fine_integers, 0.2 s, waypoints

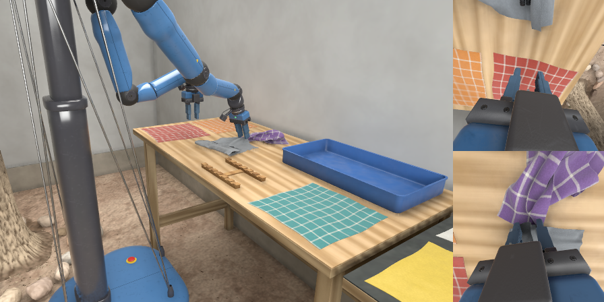R 649 52 31, 29 1 -96, 21 -98 6, 32. L 457 212 111, -1 0 -100, -100 0 1, 32. Base. Camera -263 -1201 478, 52 79 -32, 84 -54 1
64948,5201,3051,30635,3366,4585,3218,45694,21244,11122,22180,-22200,-90,3208,0,0,0

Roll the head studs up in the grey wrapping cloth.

64926,5209,3018,30636,3396,4629,3219,45714,21164,11113,22180,-22200,-90,3208,-1,62,-2
